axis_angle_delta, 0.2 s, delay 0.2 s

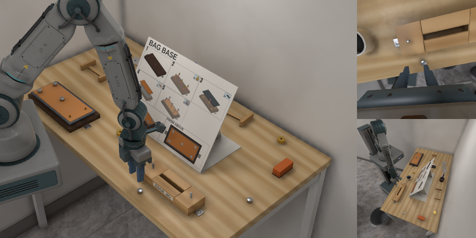R 385 -148 61, 0 0 -100, 19 -98 0, 35. Base. Camera 1 -1284 1202, 33 72 -62, 91 -42 0

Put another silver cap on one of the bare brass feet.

position: 0.1 -2.3 -4.1; rotation: -0.46 0.19 -0.87 0.1
base: 0.0 0.0 0.0
